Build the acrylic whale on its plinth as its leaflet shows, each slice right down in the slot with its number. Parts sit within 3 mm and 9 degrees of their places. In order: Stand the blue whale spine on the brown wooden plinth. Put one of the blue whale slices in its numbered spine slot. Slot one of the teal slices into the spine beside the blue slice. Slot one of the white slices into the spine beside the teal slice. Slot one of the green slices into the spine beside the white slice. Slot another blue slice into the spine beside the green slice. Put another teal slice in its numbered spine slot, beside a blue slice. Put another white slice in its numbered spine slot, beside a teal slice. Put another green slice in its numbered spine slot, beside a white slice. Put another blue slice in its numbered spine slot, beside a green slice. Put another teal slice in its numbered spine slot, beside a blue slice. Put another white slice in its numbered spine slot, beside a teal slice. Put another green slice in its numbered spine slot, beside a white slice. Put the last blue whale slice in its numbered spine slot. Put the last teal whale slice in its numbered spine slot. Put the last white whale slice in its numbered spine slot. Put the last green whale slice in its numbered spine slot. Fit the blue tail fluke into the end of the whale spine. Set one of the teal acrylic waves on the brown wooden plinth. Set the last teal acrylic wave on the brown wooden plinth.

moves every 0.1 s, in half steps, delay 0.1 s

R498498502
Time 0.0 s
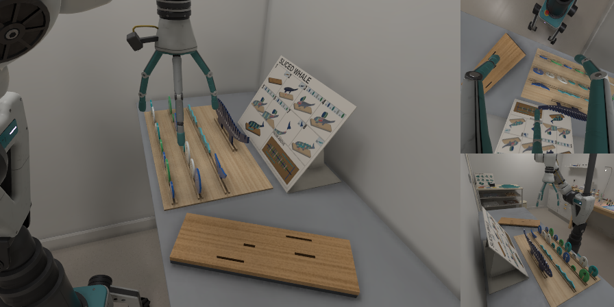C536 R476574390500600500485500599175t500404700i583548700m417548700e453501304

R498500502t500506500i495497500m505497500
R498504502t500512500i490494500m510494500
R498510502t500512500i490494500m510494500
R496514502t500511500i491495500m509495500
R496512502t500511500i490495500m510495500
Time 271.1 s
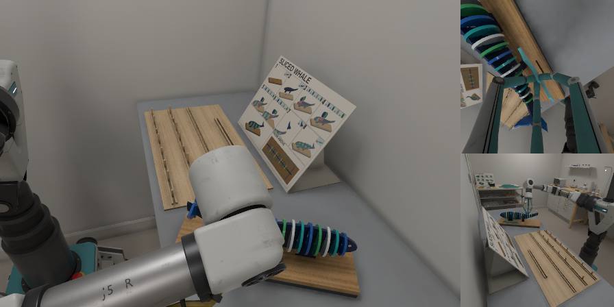C536 R506620340507591540407520470001t500493698i510504699m496501698e421571275

hold
hold
hold
hold
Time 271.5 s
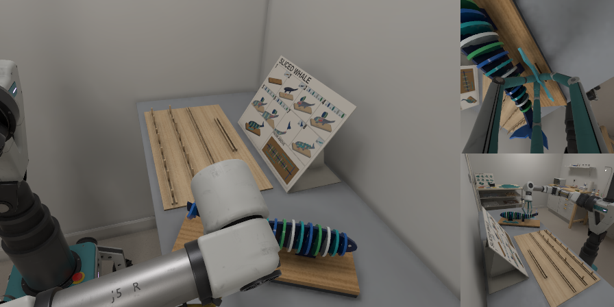C536 R507624341507591540407520470001t500493698i510504699m496501698e421571275

hold
hold
hold
R496496504
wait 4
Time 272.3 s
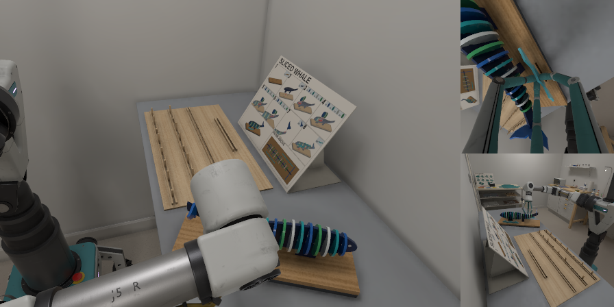C536 R506624341507591540407520470001t500493698i510504699m496501698e421571275

R498500504494500502500
R498502506490502502500
R498504508484502504500
R498504508482504504500
R498502508482502502500
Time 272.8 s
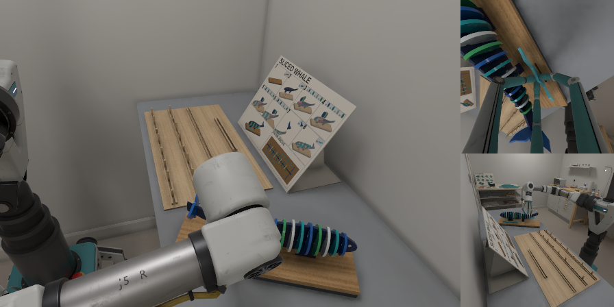C536 R506625342506594534406517470001t500493698i510504699m496501698e423570277

R498504508484502502500e520482510
R496506506
R496508504
R494506502
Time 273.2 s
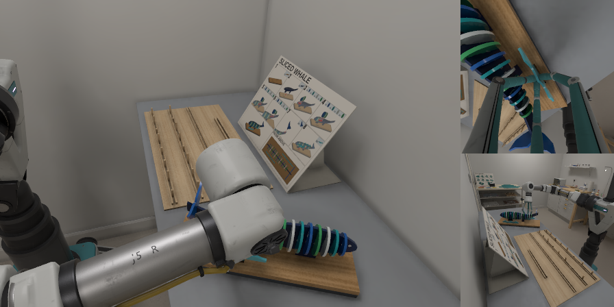C536 R506626342506596528406514470001t500493698i510504699m496501698e425568278

R494504500
R498500498
R500500498
R500500496
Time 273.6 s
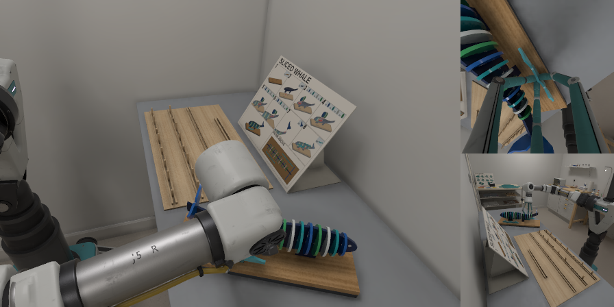C536 R506627342505596527406514470001t500493698i510504699m496501698e425568278

R496500498
hold
R496500498
hold
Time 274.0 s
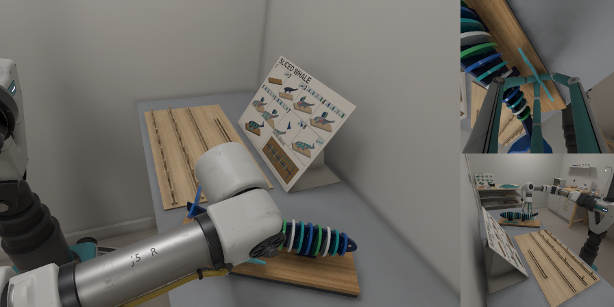C536 R506628341505596527406514470001t500493698i510505699m496501698e424568278

R498500500
R498500504
R498502506502500500500
R498502508506500498500i488494495
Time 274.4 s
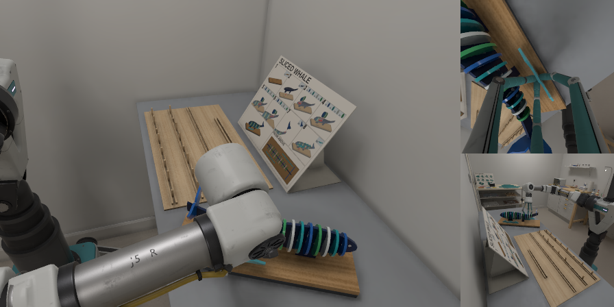C536 R506628341505596528406514470001t500493698i510505699m496501698e424568278

R500502508510500498500t500507498i486493495m512494495
R498500506512500498500t500506498i488494495m510495496
R498500506512500498500t500507498i486493495m512494495
R498498504510500498500t500505498i488494496m510496496
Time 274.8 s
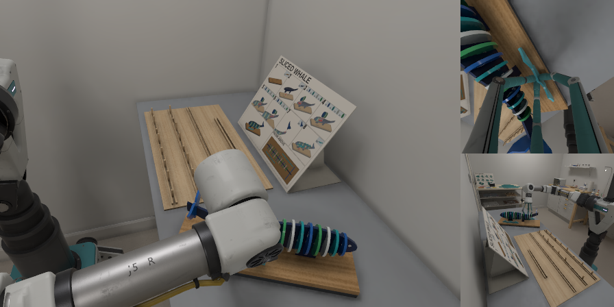C536 R506628342506594532406516471002t500493698i510505699m496501698e423569277

hold
Rt500506498
Rt500507498i487493495m511495495
Rt500508497i485492494m513494494
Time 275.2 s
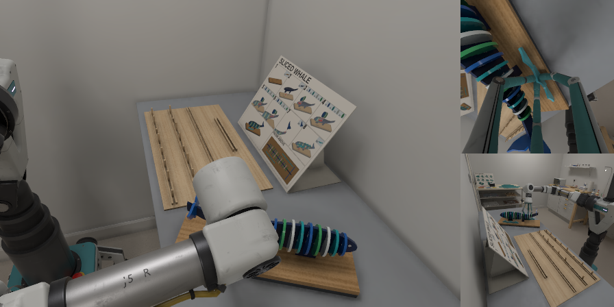C536 R506628342507593535406517471002t500493698i510505699m496501698e422570276

Rt500509496i483491493m514493493
hold
R498500504504500500500
R498504502506500498500t500509497
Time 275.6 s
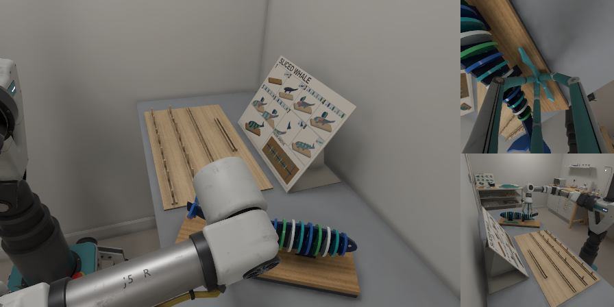C536 R506629343507593535406517471001t500494697i510505699m496501698e422570276

R498508502508500498500
R496508502508500498500
R496506502
hold
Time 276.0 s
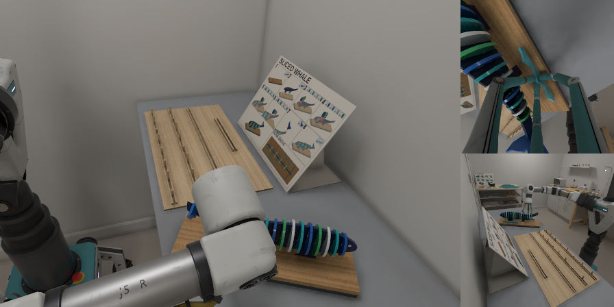C536 R506630343507592539406519472001t500493698i510505699m496501698e421571276

hold
R498500504502500500500
hold
hold
R498498502m514493494
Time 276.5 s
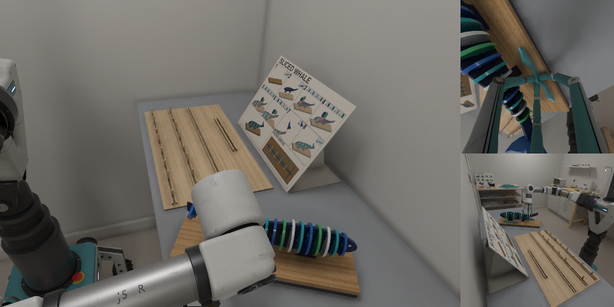C536 R506630343507592539406519472001t500493698i510505699m496501698e421571275

R498496502t500505498i488494495m509496496
R496492500t500497501i497499499m498502500
R496488496t500492502i503502501m491506501
R496484494t500492502i503503501m491506501
R496484494t500494501i503503501m492506501
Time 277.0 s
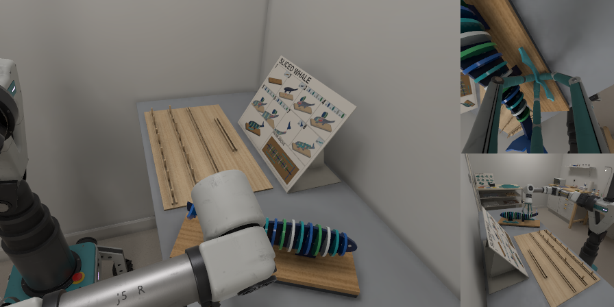C536 R506629342507592540406519472014t500486700i512506699m489506699e420571275

Rt500498500m497502500
Rm500501500
Ri500500499m501500500
hold
hold
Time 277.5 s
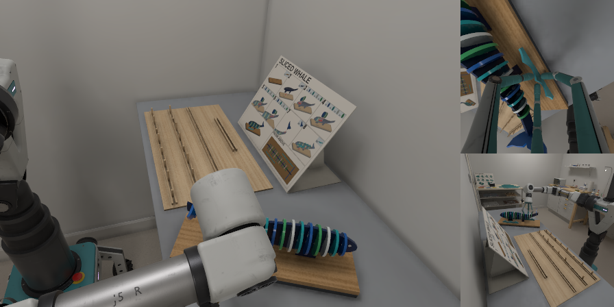C536 R506628342507591540406519472018t500484700i513508699m487508699e420571275

R496484494t500494500i505503500m495503500
R494468484t500489500i510505501m490505500
R492446474t500485500i514508501m486508500
R490428466t500484500i515508500m485508500
R490412472496500500500t500483500i515509500m485509500
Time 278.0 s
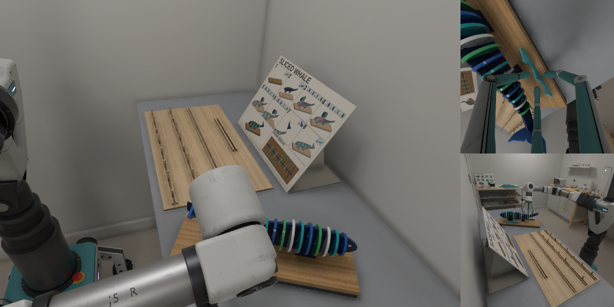C536 R506625340507591540406520472040t500473700i523513700m477513699e419571275

R492398484490500502500t500483500i515509500m485509500
R494380498478500504500t500487500i512507500m488507500
R494368508466500508500
R484362518458500507500e563410551
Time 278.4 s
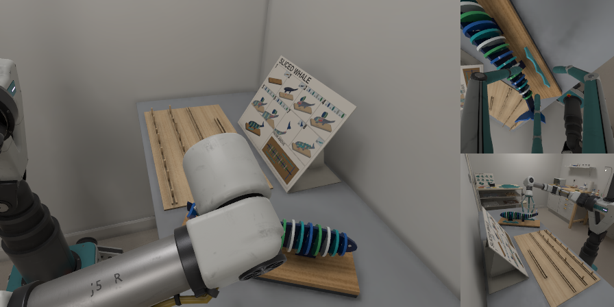C536 R505609336507594535406517471086t500450700i543525700m457525700e423566277

R470362526454500509500
R456370529454500509500
R446378531456500507500
R448404527466500506500
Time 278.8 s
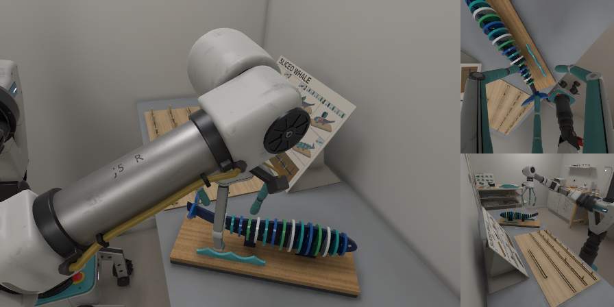C536 R501590338502599513405506468089t500449700i544526700m456526699e431552285

R456428521478500504500
R468452516e502466514
R478470510494500502500
R486484506
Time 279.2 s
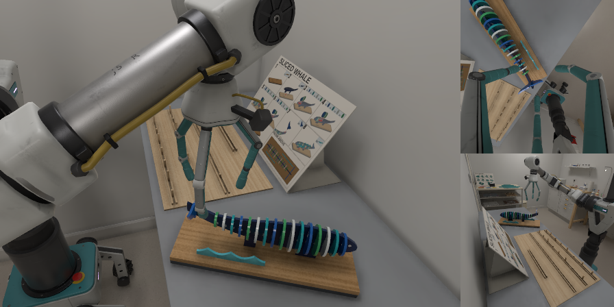C536 R495579340500600501405501468089t500449700i544526700m456526699e433545288

hold
hold
R496496502
hold
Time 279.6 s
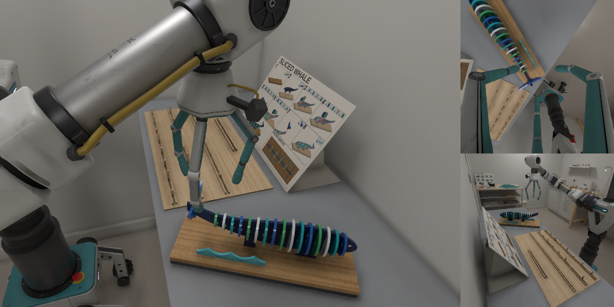C536 R494578340500600500405500468089t500449700i544526700m456526699e433544289

hold
hold
hold
hold
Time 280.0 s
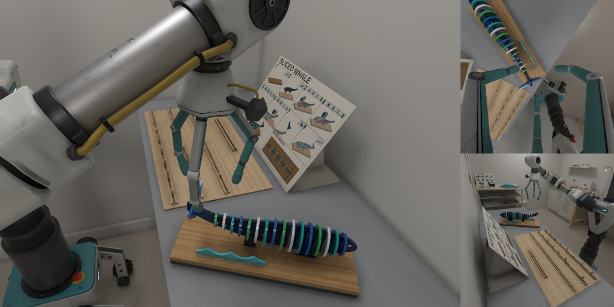C536 R494578340500600500405500468089t500449700i544526700m456526699e433544289

hold
hold
hold
hold
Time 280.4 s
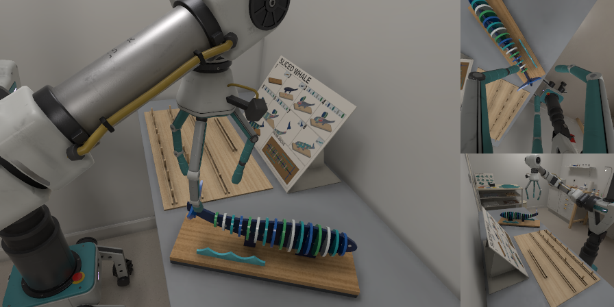C536 R494578340500600500405500468089t500449700i544526700m456526699e433544289

done
